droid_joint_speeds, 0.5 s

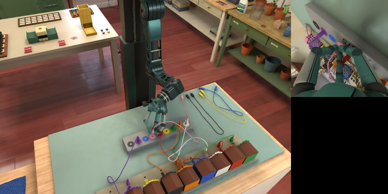R joints 1 3 111 -68 -82 -75, 499 -176 905, 58 -47 -67, 29 88 -37, 4, tips 0 -12 151, 4 3 152, -12 7 152. Torso joints 664. Base. Camera 1028 -444 1708, -66 28 -70, 39 92 0

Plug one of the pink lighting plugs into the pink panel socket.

[-0.04, -0.02, 0.06, -0.02, -0.05, -0.02, 1.00, 0.000, 0.000, 0.000, 0.000, 0.000, 0.000, 0.000, 0.000, 0.000, 0.000, 0.000, 0.000, -0.002]
